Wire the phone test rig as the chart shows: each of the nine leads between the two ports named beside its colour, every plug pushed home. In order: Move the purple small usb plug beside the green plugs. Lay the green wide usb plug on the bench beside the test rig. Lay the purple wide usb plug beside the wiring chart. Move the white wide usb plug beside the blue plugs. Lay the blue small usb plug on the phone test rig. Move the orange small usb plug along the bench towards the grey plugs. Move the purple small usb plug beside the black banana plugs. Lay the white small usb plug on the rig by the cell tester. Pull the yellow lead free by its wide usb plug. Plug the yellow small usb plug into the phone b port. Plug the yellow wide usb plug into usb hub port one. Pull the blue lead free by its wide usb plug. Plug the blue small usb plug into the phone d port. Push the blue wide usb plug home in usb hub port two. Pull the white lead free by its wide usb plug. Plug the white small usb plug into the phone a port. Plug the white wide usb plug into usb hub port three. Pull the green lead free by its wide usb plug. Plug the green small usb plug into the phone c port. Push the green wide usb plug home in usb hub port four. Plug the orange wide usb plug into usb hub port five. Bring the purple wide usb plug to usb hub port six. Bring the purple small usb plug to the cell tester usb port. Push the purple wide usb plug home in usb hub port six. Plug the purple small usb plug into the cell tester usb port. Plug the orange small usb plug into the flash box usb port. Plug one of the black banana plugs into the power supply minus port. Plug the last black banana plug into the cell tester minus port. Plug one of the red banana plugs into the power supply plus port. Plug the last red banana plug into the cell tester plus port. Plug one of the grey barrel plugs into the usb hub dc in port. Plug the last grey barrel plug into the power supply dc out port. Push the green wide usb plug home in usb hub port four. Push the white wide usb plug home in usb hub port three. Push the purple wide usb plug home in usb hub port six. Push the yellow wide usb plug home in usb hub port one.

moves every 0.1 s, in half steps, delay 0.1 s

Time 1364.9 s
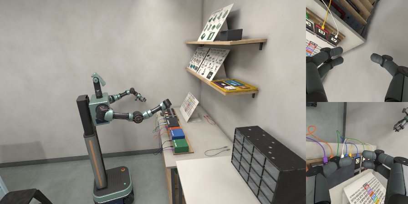C521 R505683650470567567484427566020t500481630i512518630m488518630e448665590 L453697783562577515443531577055t500536634i512464636m488464636e342674758

hold
hold
B501501498
B503502493
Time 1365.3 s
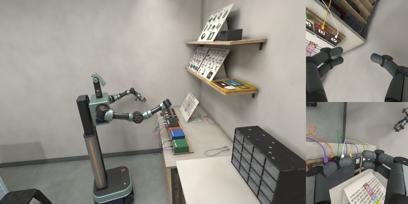C521 R505683649470567567484427566020t500481630i512518630m488518630e448665590 L453697783562577515443531577055t500536634i512464636m488464636e342674758

B506505485
B509507476
B513510467
B516512460
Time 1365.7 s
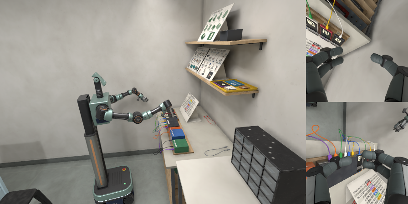C521 R508683644473567569487427567020t500481630i512518630m488518630e449665588 L463697780563577512448531579055t500537634i512464636m488464636e349674760

B519515454
B522517446
B524518439
B526519433
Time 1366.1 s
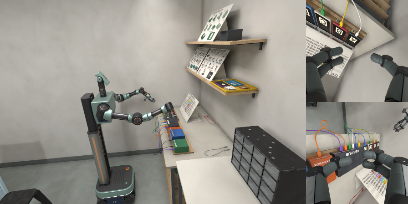C521 R516683628483567572497427568020t500481630i512518630m488518630e449665582 L491697769564577503459531586055t500536634i512464636m488464636e373674766

B529521428
B531522424
B532523421
B533524417
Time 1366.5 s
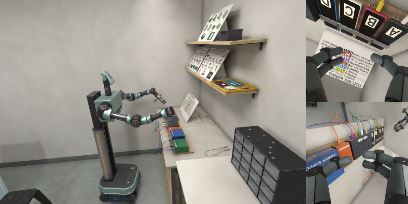C521 R523683602499567574511427567020t500481630i512518630m488518630e448665571 L529697745563577489479531593055t500536634i512464636m488464636e411674767

B534525416
B535525415
B535525414
B534524415
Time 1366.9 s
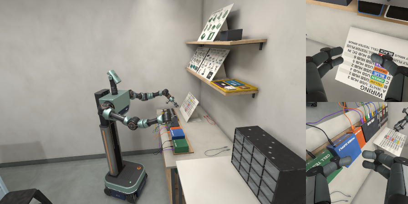C521 R524683572517567572527427562020t500481630i512518630m488518630e444665560 L565697709558577474502531595055t500536634i512464636m488464636e457674759

B535524414
B534524417
B532523422
B530522424
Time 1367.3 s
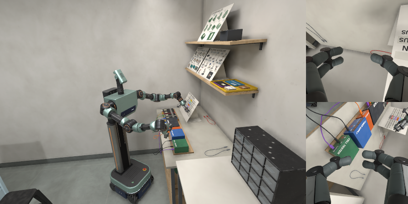C521 R518684541534567566542427554020t500481630i512518630m488518630e437665550 L591697665550577461525531592055t500536634i512464636m488464636e498674740

B529521428
B526519435
B524518441
B521516447
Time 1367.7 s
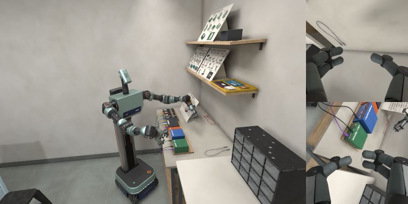C521 R507684518547567557552427544020t500481630i512518630m488518630e430665543 L604697624541577451543531585055t500536634i512464636m488464636e529674716

B518514454
B515512461
B512510468
B509507476
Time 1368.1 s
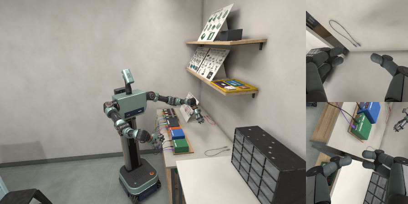C521 R498683505554567551557427537020t500481630i512518630m488518630e424665540 L608697598534577446554531579055t500536634i512464636m488464636e547674697

B506504485
hold
hold
hold
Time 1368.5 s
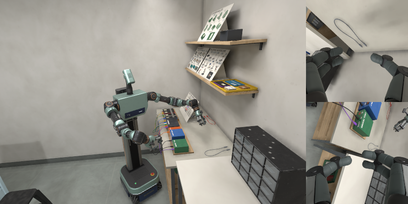C521 R495684501556567549558427535020t500481630i512518630m488518630e422665538 L608697590532577445557531576055t500536634i512464636m488464636e552674690

R497502503 L497500503
R498514501e502510499 L498514501e498524491
R497532500e502528499 L497532500e499542493
R496546501e502542499 L497546500e498552494
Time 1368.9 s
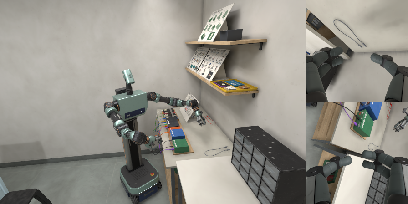C521 R495686502556567549558427535020t500481630i512518630m488518630e422666538 L608700590532577445557531576055t500537634i512464636m488464636e552675690

R496548501e500542500 L498546501e498550494
R497546503e500540500 L497544503e497548497
R497538503e502536499 L495536504e499546496
R497522503e502528496 L497522503e502540493
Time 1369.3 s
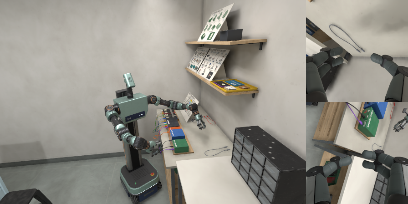C521 R495696502556567549558427535020t500481630i512518630m488518630e422676539 L608710590532577445557531576055t500536634i512464636m488464636e552685690

R496506501
hold
hold
hold
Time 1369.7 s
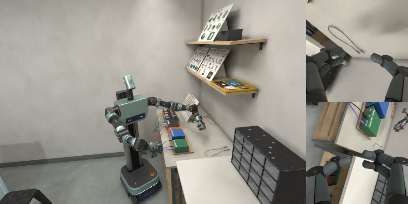C521 R495698502556567549558427535020t500481630i512518630m488518630e422680538 L608712590532577445557531576055t500537634i512464636m488464636e552689690

hold
L525506534510492502500
L554512565517484504500
L567512580518480506500
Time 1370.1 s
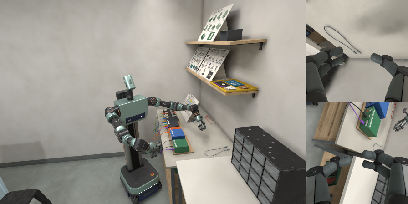C521 R495698502556567549558427535020t500481630i512518630m488518630e422680538 L612713594533580450554528580055t500536634i512464636m488464636e552688690

L565512584518478506500
L562510587518476506500
L559510586518476506500
L556510589515474506500
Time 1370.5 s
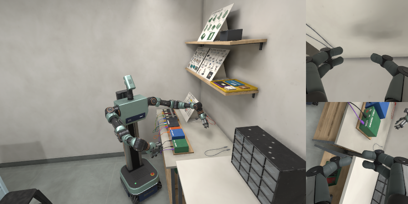C521 R495698502556567549558427535020t500481630i512518630m488518630e422680538 L626716612536587466539519590055t500536634i512464636m488464636e554683691

L554510587512474505500
L556512592509472505500
L553514589507472505500
L553516589505470503500
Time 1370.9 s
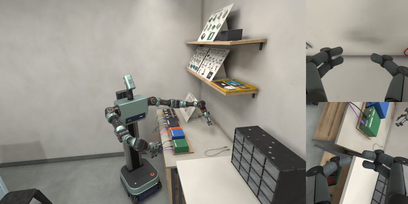C521 R495698502556567549558427535020t500481630i512518630m488518630e422680538 L638720631537591480520513597055t500537634i512464636m488464636e555680692

L553516589504468502500
L553516589502468499500
L550514588499470496500
L548512592499470493500
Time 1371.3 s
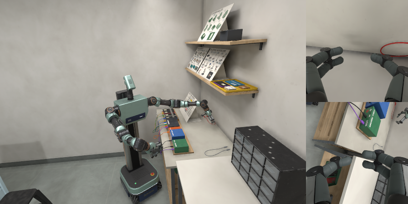C521 R495698502556567549558427535020t500481630i512518630m488518630e422680538 L650724650539592490497512599055t500537634i512464636m488464636e556679690

R497498503 L543510586499470493500
L525504555501482494500
L505500519
L497496503502498499500
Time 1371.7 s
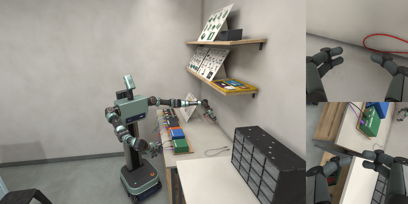C521 R495698502556567549558427535020t500481630i512518630m488518630e422680538 L658726665543590496482513597055t500537634i512464636m488464636e556678689

hold
hold
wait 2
L494496499
L495496497
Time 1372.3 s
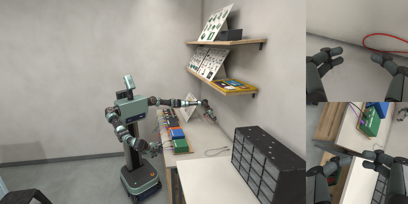C521 R495698502556567549558427535020t500481630i512518630m488518630e422680538 L658726664543590497481513597055t500537634i512464636m488464636e556678689

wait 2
L496496501
hold
L497502503
L500518503500502497500
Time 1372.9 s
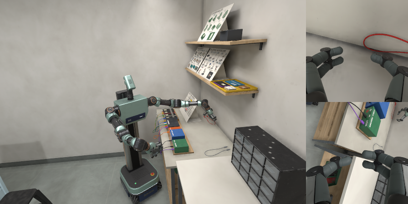C521 R495698502556567549558427535020t500481630i512518630m488518630e422680538 L658726664543590497481513597055t500537634i512464636m488464636e556678689

L502534506
L504540507
L505540506500502497500
L504538505
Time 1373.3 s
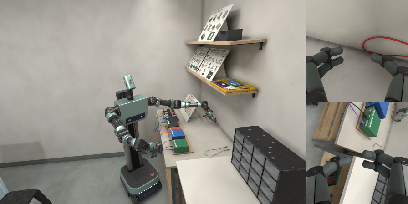C521 R495698502556567549558427535020t500481630i512518630m488518630e422680538 L659732665544590496482513598055t500537634i512464636m488464636e556681687

L502534506
L500524503
L498514501
L496510501
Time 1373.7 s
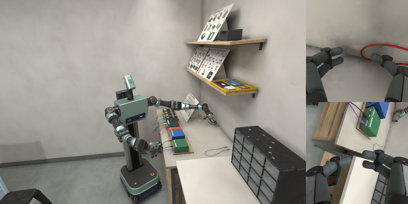C521 R495698502556567549558427535020t500481630i512518630m488518630e422680538 L661740665545589496483513598055t500537634i512464636m488464636e556683684

L496510501
L496510501
L496506501
L496504501
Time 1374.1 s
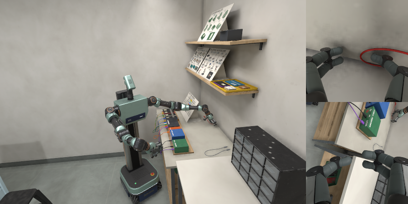C521 R495698502556567549558427535020t500481630i512518630m488518630e422680538 L661742666545589496483513598055t500536634i512464636m488464636e556684682

hold
hold
L495500494497504500500
L494498489498508501500
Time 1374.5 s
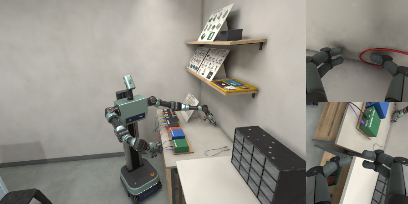C521 R495698502556567549558427535020t500481630i512518630m488518630e422680538 L661743666545589497483512598054t500536633i512464636m488464636e556684682

L493498482498510501500t500501501
L492500478498512501500t500501500
L491500474498516501500t500500499
L488500471498518501500
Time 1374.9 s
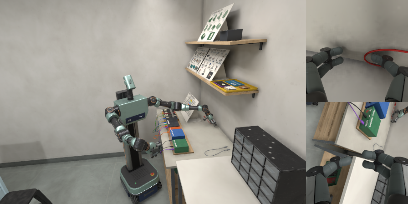C521 R495698502556567549558427535020t500481630i512518630m488518630e422680538 L660742663544589493490512599056t500537634i512464636m488464636e556684682

L489500468498520501500
L487498466500522500500t500500501
L485498460498524501500
L483498457500524503500
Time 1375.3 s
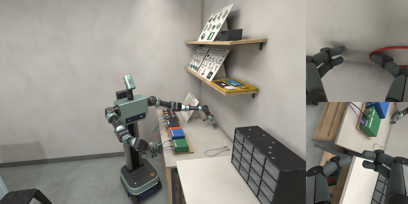C521 R495698502556567549558427535020t500481630i512518630m488518630e422680538 L659743656542590487504512599055t500537633i512464636m488464636e556685681

L480500454500526503500t500499501
L479500455500528500500
L474500456500528500500
L471500456498528501500t500499501
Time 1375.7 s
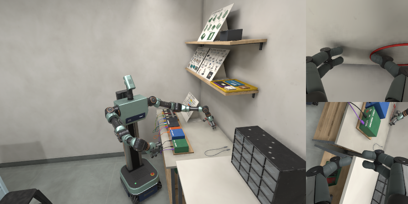C521 R495698502556567549558427535020t500481630i512518630m488518630e422680538 L655743647538590480522512597055t500537633i512464636m488464636e556686679

L470500455500526503500
L470500457500526503500
L467500457498526501500
L468502462498524501500
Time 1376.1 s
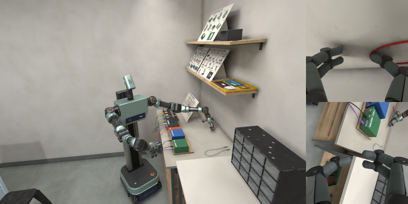C521 R495698502556567549558427535020t500481630i512518630m488518630e422680538 L650742637533591474540512591055t500536634i512464636m488464636e555688678

L477502475500516500500
hold
L494500499498500501500
hold
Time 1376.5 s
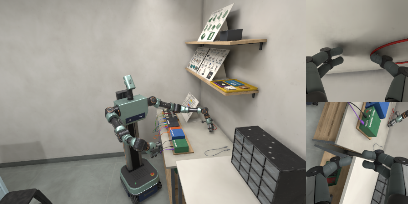C521 R495698502556567549558427535020t500481630i512518630m488518630e422680538 L646743632530591471551511585055t500536634i512464636m488464636e554689679

hold
L491500495498504501500
L483500486498510501500
L478500480500512500500
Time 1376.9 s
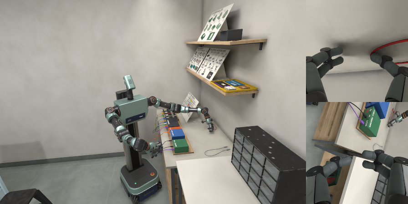C521 R495698502556567549558427535020t500481630i512518630m488518630e422680538 L646742632529591470551512585055t500536634i512464636m488464636e554689679

L475500479500514500500
L470500476498516501500t500500501
L466500471498518501500
L460500468498520501500
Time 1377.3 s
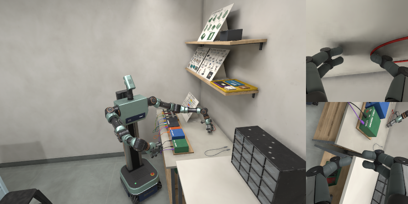C521 R495698502556567549558427535020t500481630i512518630m488518630e422680538 L641742627526591467560512579055t500536634i512464636m488464636e554691681

L456500466500522500500
L452502464500522500500
L452502464498522501500
L452502467497522503500t500501500
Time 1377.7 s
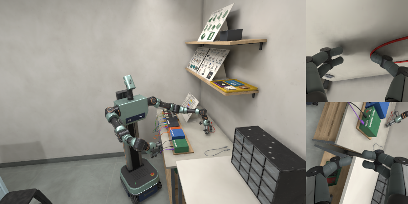C521 R495698502556567549558427535020t500481630i512518630m488518630e422680538 L633742620521591464571511569055t500536634i512464636m488464636e552692683

L449502467498522501500
L448502468498520501500
L449502470496518501500t500499500
L449502470496518501500
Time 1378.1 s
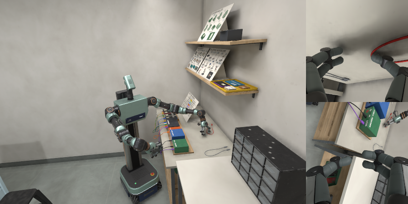C521 R495698502556567549558427535020t500481630i512518630m488518630e422680538 L623742613516590460581511558056t500537634i512464636m488464636e551694685

L449502470498518501500
L447500471498518501500
L447500471496516501500
L451500476496514501500
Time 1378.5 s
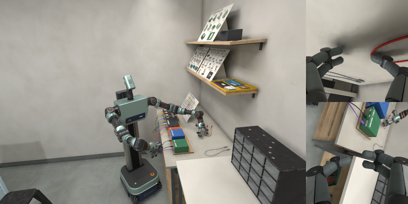C521 R495698502556567549558427535020t500481630i512518630m488518630e422680538 L613743606511590458588511547055t500537633i512464636m488464636e549696686

L456502479497512503500t500499501
L462502482498510501500
L467502486498508501500
L478502492
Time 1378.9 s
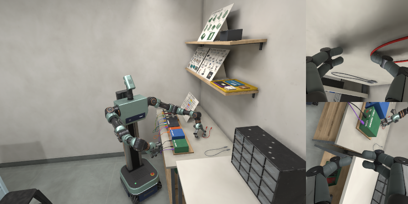C521 R495698502556567549558427535020t500481630i512518630m488518630e422680538 L604742601507589455592512538055t500536634i512464636m488464636e548697688

hold
hold
hold
L505500506
L512496511
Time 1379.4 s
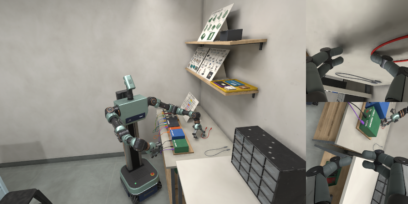C521 R495698502556567549558427535020t500481630i512518630m488518630e422680538 L602742600506589455592512536055t500536634i512464636m488464636e548697688

L517486514
L514472514
L509456511t500502501
L509446511500498500500
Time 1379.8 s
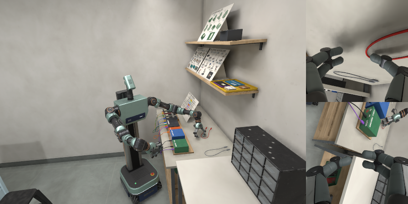C521 R495698502556567549558427535020t500481630i512518630m488518630e422680538 L605740602506589454592513537054t500535634i512464636m488464636e549695689

L517458514503486503500t500501500
L526474522505474503500
L530486527508466506500
L533486530508464506500
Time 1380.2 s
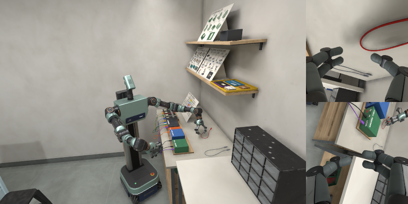C521 R495698502556567549558427535020t500481630i512518630m488518630e422680538 L609732605508590457588514545055t500537635i512464636m488464636e551690689

L530488530508464506500
L527488529508464506500
L524488529508464506500
L523490528508464506500
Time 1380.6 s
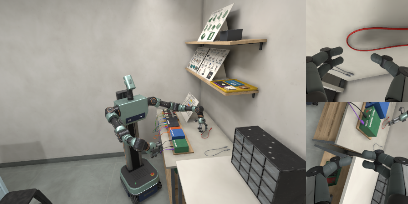C521 R495698502556567549558427535020t500481630i512518630m488518630e422680538 L616730612514593465572515567055t500537635i512464636m488464636e552689688

L520490527507462505500
L520488527505462506500
L519488529505464506500
L517490530505464506500
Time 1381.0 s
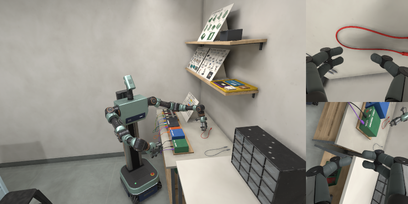C521 R495698502556567549558427535020t500481630i512518630m488518630e422680538 L622729617517595474551514585055t500537635i512464636m488464636e553688686

L516492528505464506500
L515490527504464505500
L512490527504462505500
L512490527504462505500
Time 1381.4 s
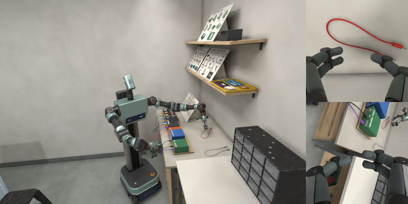C521 R495698502556567549558427535020t500481630i512518630m488518630e422680538 L626727623519596481526513596055t500537635i512464636m488464636e554688684

L512490527504462507500
L509490526504464507500
L509490526504464505500
L508492525504462505500
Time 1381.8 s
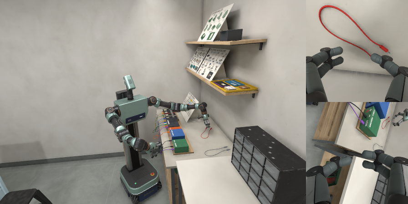C521 R495698502556567549558427535020t500481630i512518630m488518630e422680538 L629726629518598489499512599055t500537635i512464636m488464636e555687681

L505492525504462505500
L505492525501464504500
L505492525503464503500
L505490525504462505500
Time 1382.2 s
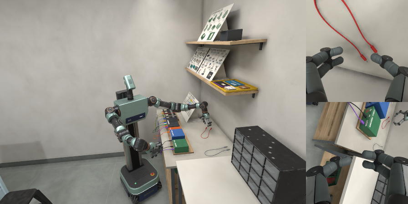C521 R495698502556567549558427535020t500481630i512518630m488518630e422680538 L631725634516599496472509595055t500537635i512464636m488464636e556686679

L504492523504462505500
L504492523503462503500
L501492523503464503500
L501492523503462503500
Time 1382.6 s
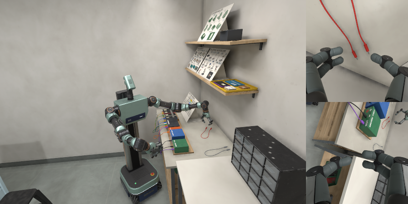C521 R495698502556567549558427535020t500481630i512518630m488518630e422680538 L632724639514599502446506584055t500537635i512464636m488464636e557685676

L501492523504462505500
L501492520504464505500
L501492520504464502500
L498492520504466502500
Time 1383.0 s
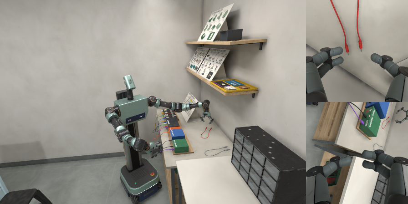C521 R495698502556567549558427535020t500481630i512518630m488518630e422680538 L633722644509599507425502567055t500537635i512464636m488464636e558683673

L499494514503478500500
L497496505
hold
hold
